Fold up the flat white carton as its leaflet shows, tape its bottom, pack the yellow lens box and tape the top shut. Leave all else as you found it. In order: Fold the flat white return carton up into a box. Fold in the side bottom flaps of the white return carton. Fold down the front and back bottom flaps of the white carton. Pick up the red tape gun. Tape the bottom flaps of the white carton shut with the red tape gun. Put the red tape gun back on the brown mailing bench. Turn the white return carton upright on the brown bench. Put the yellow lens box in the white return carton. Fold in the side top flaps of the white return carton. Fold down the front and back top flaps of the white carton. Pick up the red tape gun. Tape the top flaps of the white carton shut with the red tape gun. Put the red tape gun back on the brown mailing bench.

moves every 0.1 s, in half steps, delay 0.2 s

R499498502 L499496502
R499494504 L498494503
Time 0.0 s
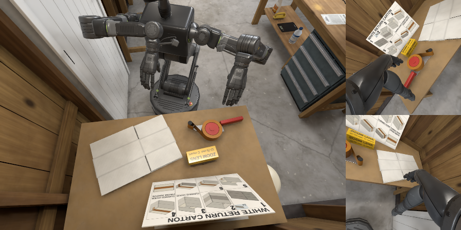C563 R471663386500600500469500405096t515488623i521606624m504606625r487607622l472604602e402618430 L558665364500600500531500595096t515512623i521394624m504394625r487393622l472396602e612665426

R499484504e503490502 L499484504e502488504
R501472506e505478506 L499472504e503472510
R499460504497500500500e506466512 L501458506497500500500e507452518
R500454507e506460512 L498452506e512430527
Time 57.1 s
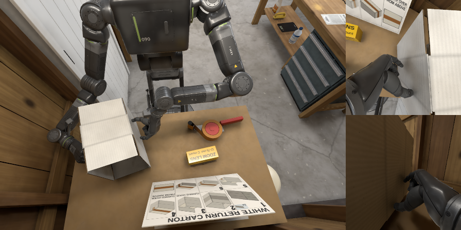C563 R405692300583555492535438430049t515503624i514590626m506544574r490540566l478539559e393666383 L453676323415552512467432566053t514501624i515410625m506456574r490460566l478461560e561639356

R513492510 L491504495
Lt502492500
R511498506 L496498499t503491501
R508486503i503499501
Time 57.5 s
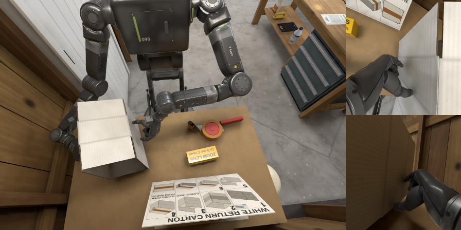C563 R406689301586550487531429437050t515503624i514592625m506544574r490540566l478539559e394667383 L451679322414549513469429563051t514499624i515410625m506456574r490460566l478461560e560640356

R508470503i503498501 L500498500t503491501
R506442505 L498498499t504491501
R506424505i503498500 L497498498
R506440505i502500500 L497498498
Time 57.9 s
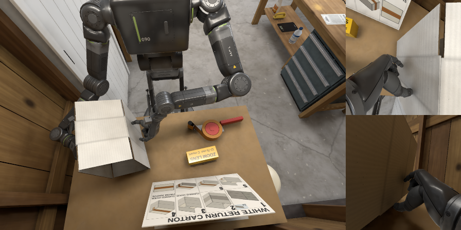C563 R407686301586550487531429437050t515503624i515591626m506544574r490540566l478539559e395668385 L451679322414550513469429563049t514497624i515410625m506456574r490460566l478461560e560640356

hold
Ri500502500 Lt501495500
Lt500496500
R502496501i500503499
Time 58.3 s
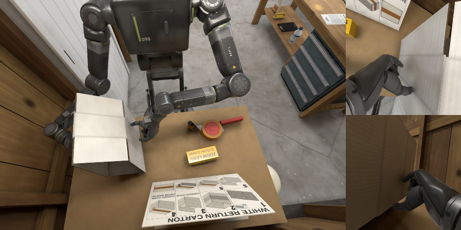C563 R407677302586550487532429437048t515503624i517589626m506544574r490540566l478539559e395669386 L451678322414550513468429563047t517495625i515410625m506456574r490460566l478461560e559640356

R510492503500504500500i500503499 L496500499500504500500t499497500
R528484506500510500500 L488498496500508500500t500498500
R542478507500510500500i500502500 L478498496500510500500t500499500
R542470507i500501500 L472496496t501500500
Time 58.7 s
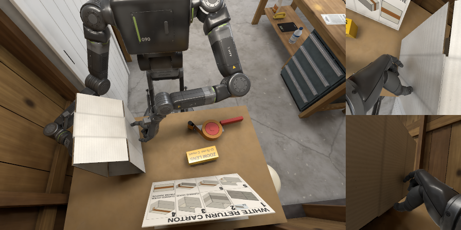C563 R408676301586550486531429436049t515503624i516591625m506544574r490540566l478539559e397670388 L450679321414550514469429564046t516494625i515410625m506456574r490460566l478461560e558640355

R538470506 L468496498
R533470510i502497501 L471494495t504499500e471494485
R536474512498498499500t506502501 L468492493t507499500i502499500e471492485
R539476515t512503502i505498501e514510518 L466492492t510498501i504498501e467496487
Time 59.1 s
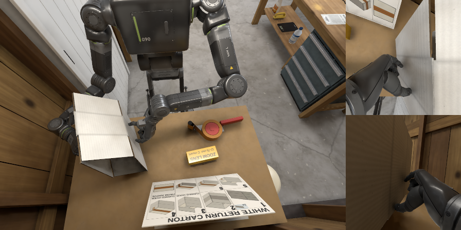C563 R414670302584551482529430434053t505500623i512592624m506544574r490540566l478539559e401672391 L446678320416551517471429564048t508497624i512411625m506456574r490460566l478461560e554639353

R541484516t515504502e514508518 L465490490t512497502i504496501
Rt519505503i506499501e515508514 Lt515496502i505495501
R525514507t522506503e508504509 L477494497t517495502
R507538498t527506504i508498502e498498499 L494496505t517494502i506495500
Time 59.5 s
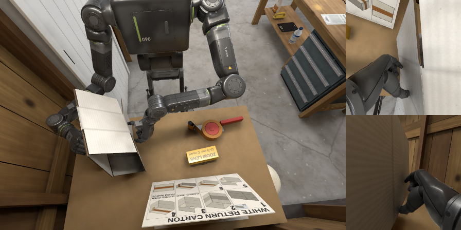C563 R416666303582553481530431434052t497501621i512591625m506544574r490540566l478539559e400672393 L445678320416551518470429563050t503499623i512413625m506456574r490460566l478461560e552638352

R490560493t529506503 L511498511t518494502i507496500
R480576490t530505502i506494501 L526498515t517496501i508499500
R476588489t525504500 L533498516
R473598489i502491500 L535500517i504502501
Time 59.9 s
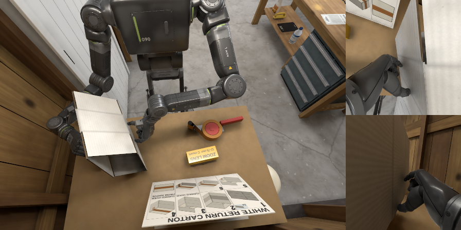C563 R413673301584551482529430435051t514504624i517596625m506544574r490540566l478539559e397671391 L446679322416551518471429564049t512495624i515406625m506456574r490460566l478461560e556639354

R475598491t492497500i502492501 L531504516t503500500i503504501
R480590493t489496500 L523506513t500501500i502505501
R485564493t485496500 L519508512t499500501i501505501
R484532495i500499500 L521508511t497499500i499504500
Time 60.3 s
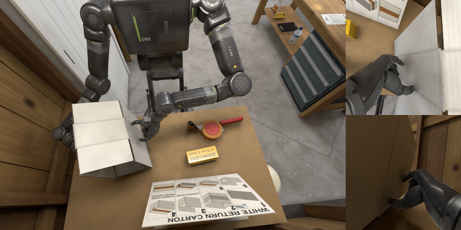C563 R408692298585549482527429435045t527506625i519588626m506544574r490540566l478539559e394667383 L452679324415550517471430565049t522495624i520406625m506456574r490460566l478461560e562640356

R485506496i499502500 L520504510t497499500i496502500
Rt498499500i497503499 Lt495501500i495500500
Ri497504499 Lt496502500i496499500
Ri497503499
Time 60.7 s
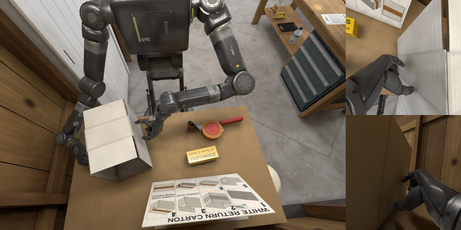C563 R405698297585550483528429435047t516503624i519587626m506544574r490540566l478539559e392664378 L456681326415550517471429565046t519495625i518411626m506456574r490460566l478461560e565640358

R500498500
Ri499501500
hold
R502498507500502500500 L502498501500502500500
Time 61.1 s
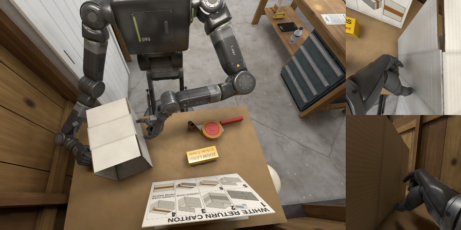C563 R404698297585550483528429435049t515503624i515590625m506544574r490540566l478539559e392663378 L456681326415550517471429565048t515496625i515410626m506456574r490460566l478461560e565640358

R503498525500508500500 L500500500500514500500
R504498544500514500500 L500500497500528500500
R513496543500512500500 L502498494500534500500
R518496526 L506496492500534500500e500470480
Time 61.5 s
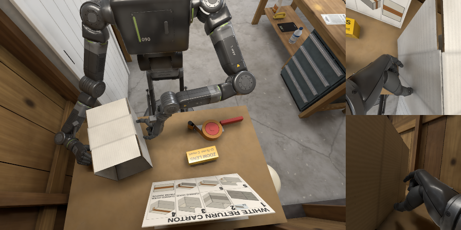C563 R404698301584550479526429434050t515503624i515591625m506544574r490540566l478539559e394668386 L456681326417550525477429567048t515497625i515410626m506456574r490460566l478461560e565639357

R515496509 L513498477500522500500
R509494502 L515500464500508500500
R504476501 L509502472500488500500
R502456501 L500502493500476500500
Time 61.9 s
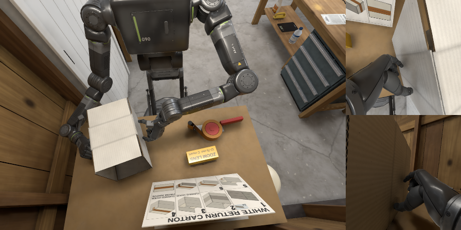C563 R407698304583550477524429433050t515503624i515591625m506544574r490540566l478539559e397671391 L457681323422550537488429569048t515497625i515410626m506456574r490460566l478461560e564635354

R502440504 L498504506499474502500
R504438505 L498504506499480502500
R509452505 L494506501500488500500
R515474504 L490504497
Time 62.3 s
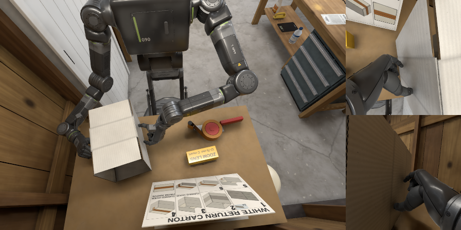C563 R407690304583550477524429433050t515502624i515590625m506544574r490540566l478539559e397672394 L457682320417550526479429567049t515497625i515410626m506456574r490460566l478461560e564637356

Lt501499500
R512498504t503501500i502501500 L493500500t502498500
R512500504t505502500 Lt503497500i502498500
Lt504496500
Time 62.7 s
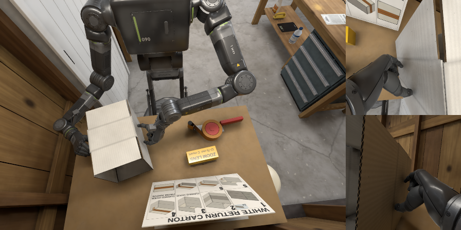C563 R407685304583550476523430433050t512502624i513590625m506544574r490540566l478539559e398672395 L456683320417550524476429566051t512499624i513411626m506456574r490460566l478461560e563638356

Rt506502501i503501501 Lt505496500i503497499
R513484503506496499500t507502501i504501501 L496484502505498506500t505495500
R512452501520494500500 L500456500515494514500t506495501i504497500e510486497
R513432503533492500500t508501501 L502436497524490521500t507496501e517482498
R516434505538492499500i504499501 L505434496527490524500
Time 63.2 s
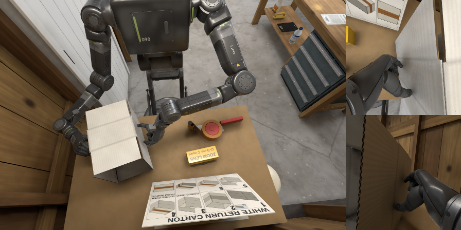C563 R407683304583551478524431431049t512504624i514592625m506544574r490540566l478539559e396672396 L456682320416548524476427564050t512497623i514408624m506456574r490460566l478461560e564637356

R521448509540494498500t508499500 L508448499530490523500t508499501i504502501
R521458511538496496500i504497501 L510458497530492523500
R525466514538498496500t508497500i504496500 L512466497531492522500i504504501
R526474515538500496500i504495500 L512472497530494520500t508500500
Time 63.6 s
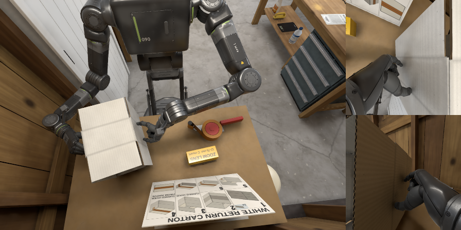C563 R408671305584554493525450417049t514505625i514594626m506544574r490540566l478539559e391670396 L458670319409531526483413547049t513495624i514406625m506456574r490460566l478461560e569635357

R528476516539502495500 L512474497531494519500t508501500i503504501
R530480520540504493500t506498500i504495501 L514476498532494517500i503505501
R531484522539504492500t505498500i504495501 L515480497533494513500t508501500
R534488521537506491500i504494501 L515482497533496513500i503505501
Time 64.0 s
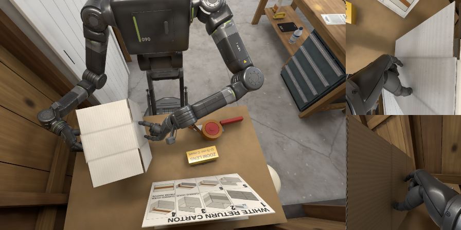C563 R411665307586551504521472406050t517503625i515593625m506544574r490540566l478539559e388669397 L462666319405515526493404526049t514496624i515407625m506456574r490460566l478461560e571637359

R534492521539508489500t503499500 L515486497534496511500
R533496523539508489500 L514490498534496508500
R535500524539508489500 L513494500535496507500
R535504524537510488500t502500500i504494502 L513498500534496506500t507498501
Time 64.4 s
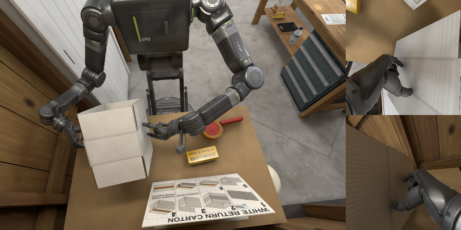C563 R415663310589544510513496401051t518502625i515592625m506544574r490540566l478539559e387669401 L467663318403502525498400503050t515498624i516409625m506456574r490460566l478461560e572638361

R536508522537510485500t501500500 L513502500535496504500t506497501
R534512521537512485500i503493502 L511504499534496501500i501503500
R534514521537512485500t500500499 L510508500536496500500
R533518520537512485500 L507510500535496497500t504496500i500502500
